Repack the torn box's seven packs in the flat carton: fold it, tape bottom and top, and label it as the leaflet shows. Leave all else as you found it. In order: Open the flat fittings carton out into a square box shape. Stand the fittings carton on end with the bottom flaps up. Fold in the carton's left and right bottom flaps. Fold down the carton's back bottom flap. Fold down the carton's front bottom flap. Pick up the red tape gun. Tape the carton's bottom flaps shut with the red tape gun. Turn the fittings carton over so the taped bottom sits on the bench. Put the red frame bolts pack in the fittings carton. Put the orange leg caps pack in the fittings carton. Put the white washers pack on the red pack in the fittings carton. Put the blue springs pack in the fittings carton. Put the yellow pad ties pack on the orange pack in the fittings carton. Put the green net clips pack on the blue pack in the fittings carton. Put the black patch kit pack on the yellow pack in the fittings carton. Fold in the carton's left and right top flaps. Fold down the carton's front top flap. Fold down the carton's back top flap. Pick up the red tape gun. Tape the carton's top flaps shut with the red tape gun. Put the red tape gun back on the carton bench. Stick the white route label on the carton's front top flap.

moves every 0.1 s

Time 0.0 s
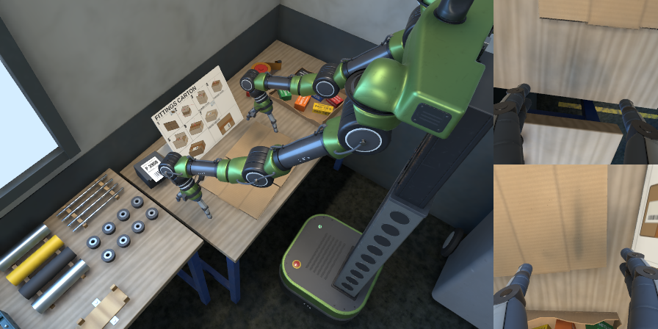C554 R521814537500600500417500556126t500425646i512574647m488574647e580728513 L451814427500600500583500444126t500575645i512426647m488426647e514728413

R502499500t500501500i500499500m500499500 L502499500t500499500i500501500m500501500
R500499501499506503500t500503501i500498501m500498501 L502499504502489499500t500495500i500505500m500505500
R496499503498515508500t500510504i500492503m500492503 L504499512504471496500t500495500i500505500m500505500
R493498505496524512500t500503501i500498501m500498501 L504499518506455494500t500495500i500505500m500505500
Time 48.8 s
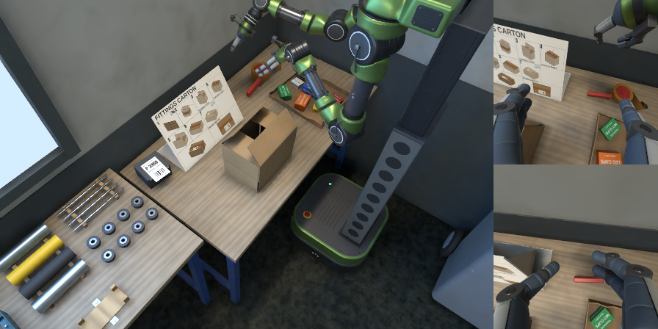C554 R489766619460590519542500591047t500467645i512532647m488532646e598719586 L524754573437571532546500589126t500575646i512426646m488426647e594748468

B525472501
B519479500
B512486500
B506493500
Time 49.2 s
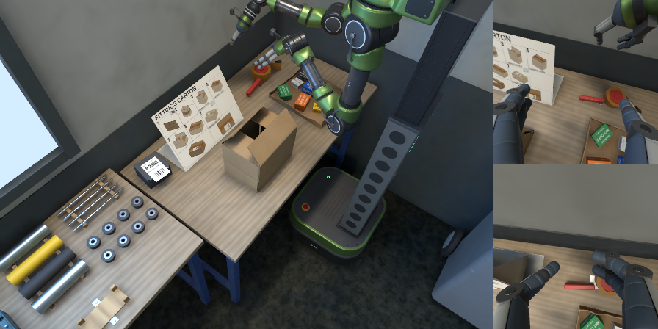C554 R488766629460590519542500591047t500467645i512532647m488532646e597719598 L523754583437571532546500589126t500575646i512426646m488426647e593748481

hold
hold
hold
hold
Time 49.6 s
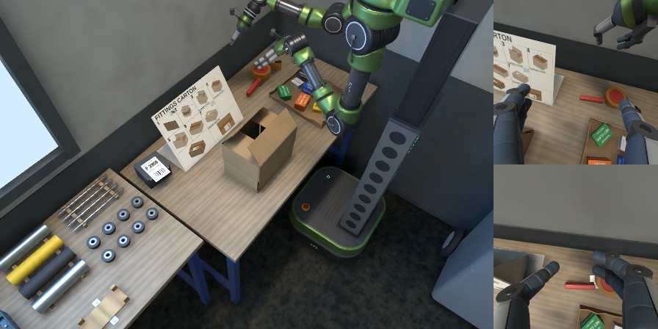C554 R488765628460590519542500591047t500467645i512532647m488532646e597719599 L523754582437571533546500589126t500575646i512426646m488426647e593748481

hold
hold
hold
hold
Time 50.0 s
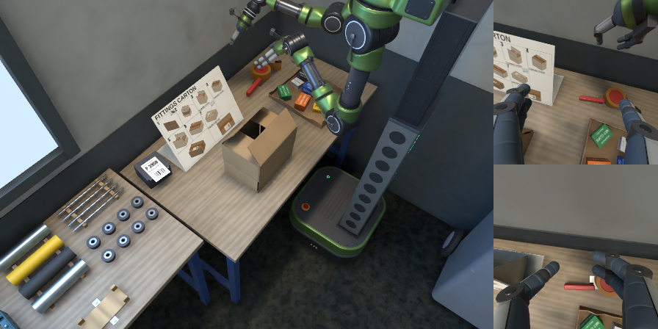C554 R488766629460590519542500591047t500467645i512532647m488532646e597719599 L523754583437571532546500589126t500575646i512426646m488426647e593748482

hold
R501500499 L501500499
R501504500e498503501 L501505500e499505502
R501512500e498510501 L501512500e499513502
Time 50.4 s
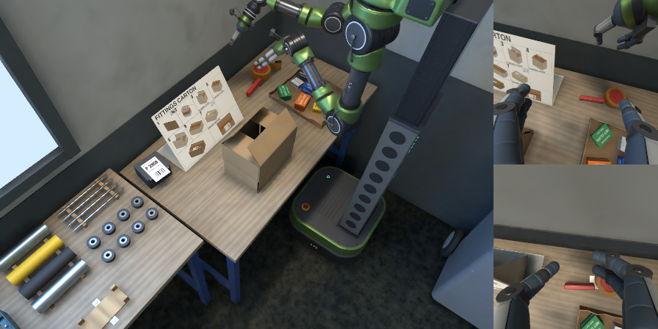C554 R488766629460590519542500591047t500467645i512532647m488532646e597719599 L523754583437571532546500589126t500575646i512426646m488426647e593748482

R501520500e499519501 L501521500e499521501
R501528500e499525501 L501528500e500526500
R501533499e499527501 L501533499e500528499
R501532499e499527501 L501533499e500529500
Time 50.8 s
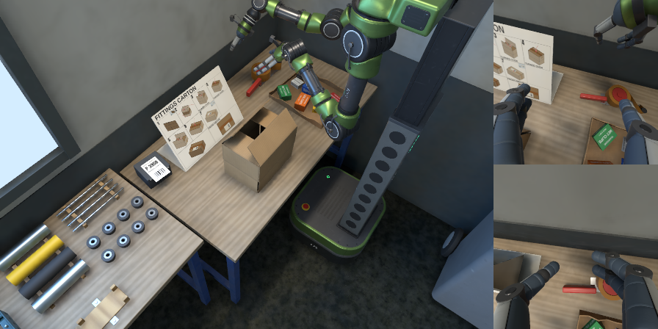C554 R488775629460590519542500591047t500467645i512532647m488532646e597726599 L523764583437571532546500589126t500575646i512426646m488426647e593755481

R501530499e499527501 L501530499e500529500
R501528499e499527501 L501528500e499529501
R502527499e499527501 L501527500e499529502
R502527500e499527501 L501527500e499529502
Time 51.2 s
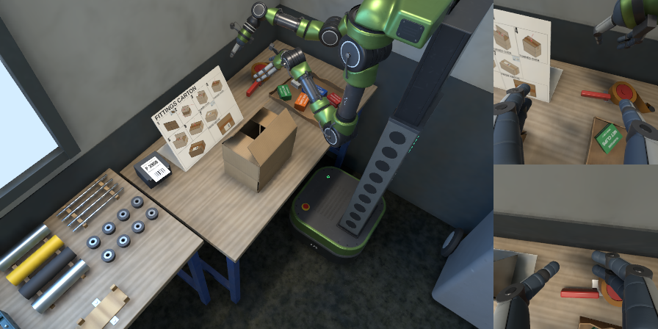C554 R488784629460590519542500591047t500467645i512532647m488532646e597735599 L523772583437571532546500589126t500575646i512426646m488426647e593764481

R501527500e499527501 L501527500e499529502
R501528500e499527501 L501528499e499529501
R501528499e499527501 L501528499e499529501
R501527499e499527501 L501527499e499529501
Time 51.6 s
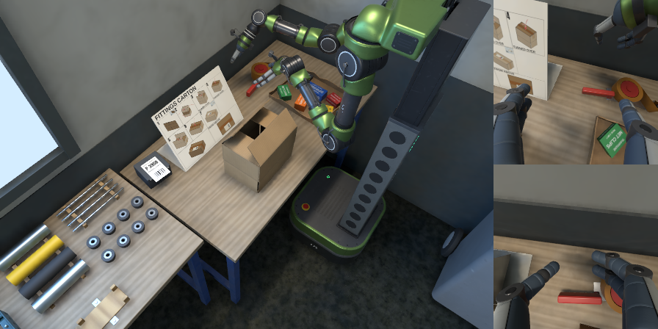C554 R488794629460590519542500591047t500467645i512532647m488532646e597744599 L523782583437571532546500589126t500575646i512426646m488426647e593773481

R501523499e499527501 L501524500e498529503
R501516500e499523501 L501517500e498525504
R501508500
hold
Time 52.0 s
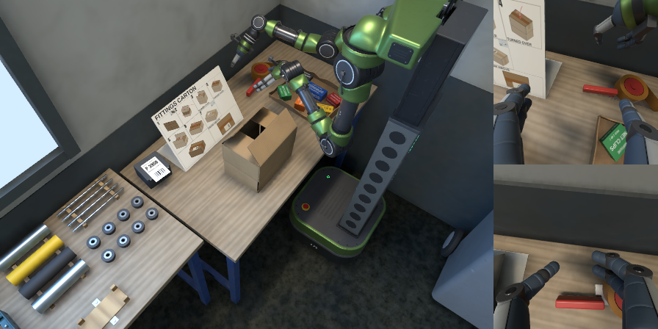C554 R488799629460590519542500591047t500467645i512532647m488532646e597752599 L523787583437571533546500589126t500575646i512426646m488426647e593781482

hold
hold
R501497499513488505500 L505503496
R499494499527476510500 L509507493
R495490497539464514500 L513509491
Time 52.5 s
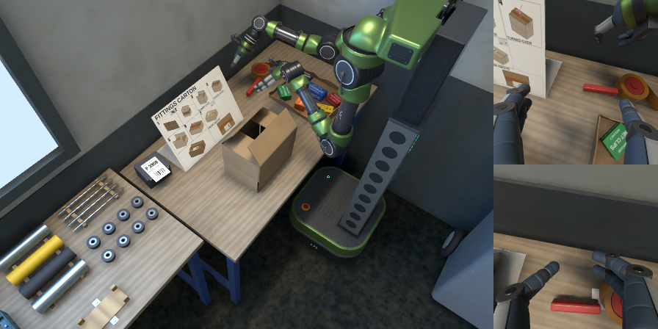C554 R488798629455586524534492594047t500467645i512532647m488532646e598754598 L524788582437571532546500589126t500575646i512426646m488426647e594781481

R490486496543459516500 L515510489
R485484492544456515500 L515510490
R483484489544454514500 L515511489
R483485484544453512500 L514511490
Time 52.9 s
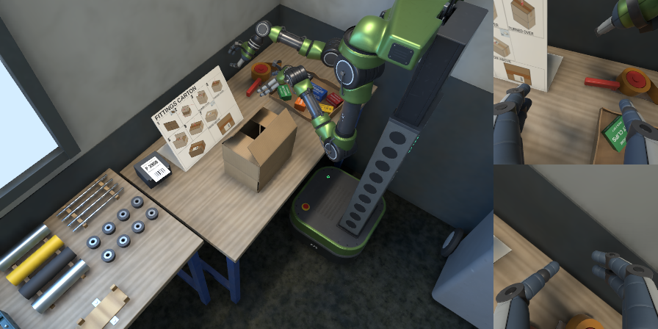C554 R484794628432565533501456590047t500467645i512532647m488532646e602759593 L528791580437571532546500589126t500575646i512426646m488426647e597781475

R484488479544452510500 L514511490
R487490473543451508500 L515510490
R491494469542450506500 L515510490
R496498466541449505500 L515510489
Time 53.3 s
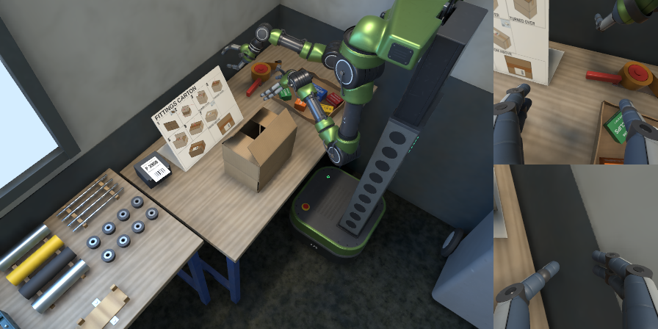C554 R478790621412544517470420551047t500467645i512532647m488532646e603760591 L532795577437571532546500589126t500575646i512426646m488426647e599780470

R500503465541448503500 L515510490
R505508465540447501500 L515511490
R510513467539447499500 L515510490
R516518470539447497500 L514510490
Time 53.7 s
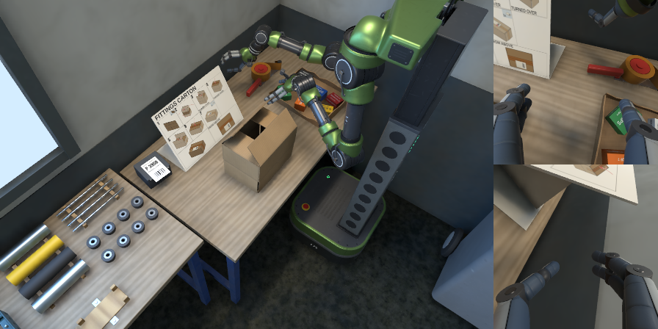C554 R478792609411542480461409483047t500467645i512532647m488532646e603760590 L537799573437571532546500589126t500575646i512426646m488426647e602779464

R521522474538447495500 L513509490
R527525479537446493500 L512509491
R531527485537446491500 L512508492
R535527492536446489500 L511508493
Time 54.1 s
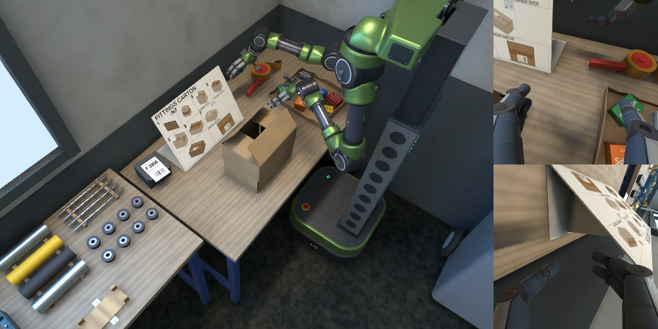C554 R485798601430557456478426437047t500467645i512532647m488532646e602760589 L540801571437571532546500589126t500575646i512426646m488426647e603777459

R537527499536446487500 L511507493
R539525508535446485500 L511507493
R540524516535446483500 L511507492
R541520524534447481500 L510506494
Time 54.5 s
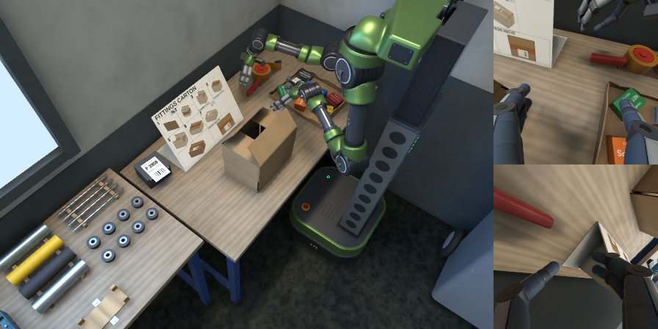C554 R498808602473585455522460411047t500467645i512532647m488532646e600759588 L544804568437571532546500589126t500575646i512426646m488426647e603776455

R540515530533447480500 L508505495
R537508537533448478500 L506504496
R534503541532449477500 L506504496
R529498541529454477500 L505503497
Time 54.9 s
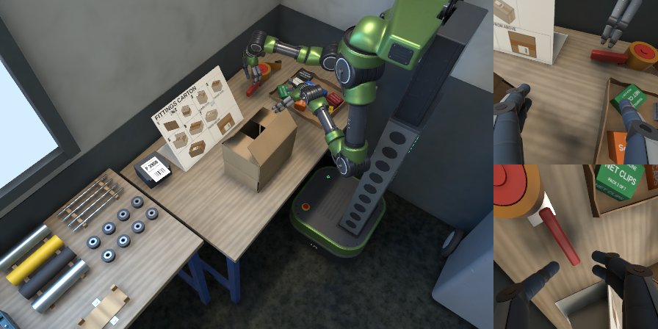C554 R511813613512598485564481425047t500467645i512532647m488532646e599758586 L546805567437571532546500589126t500575646i512426646m488426647e604775453

R523496537525460479500 L505503497
R516503528519472484500 L505502497
R510512518512482490500 L505502497
R506514509
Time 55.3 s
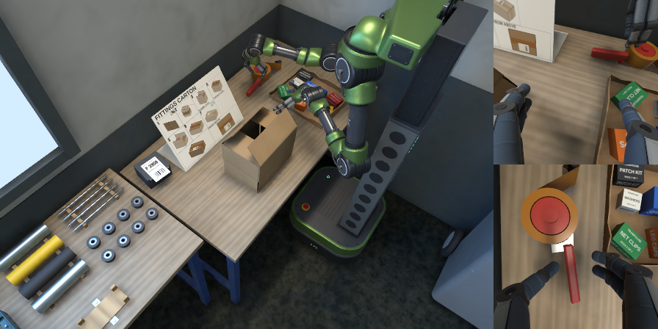C554 R517813623530594514583482447047t500467645i512532647m488532646e599758586 L547806566437571532546500589126t500575646i512426646m488426647e604775451

hold
hold
R501500500
R501499500500500500500
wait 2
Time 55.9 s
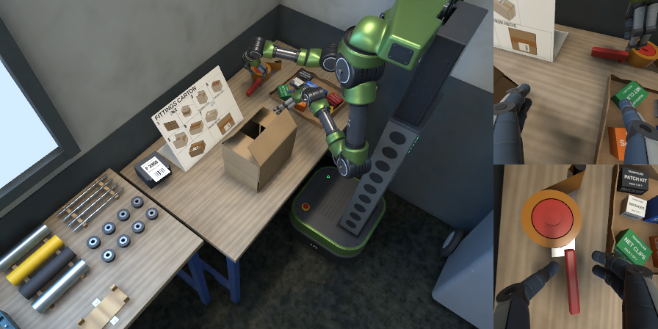C554 R518816625532593519585481450047t500467645i512532647m488532646e599758585 L547807566437571532546500589126t500575646i512426646m488426647e604775451

hold
L501500501
R501499500
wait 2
R501512500t500504500i500496500m500496500
R500524500i500495500
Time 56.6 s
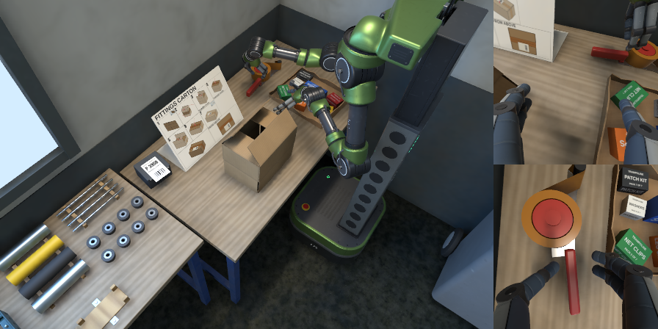C554 R517816625532593519585481450046t500468645i512531647m488531646e599758586 L547807566437571532546500589126t500575646i512426646m488426647e604775451

R501534500t500504500i500495500m500496500
R501534500t500504500i500496500m500496500
R501530500t500506499i500495499m500496499
R501523500t500502500i500498500m500498500
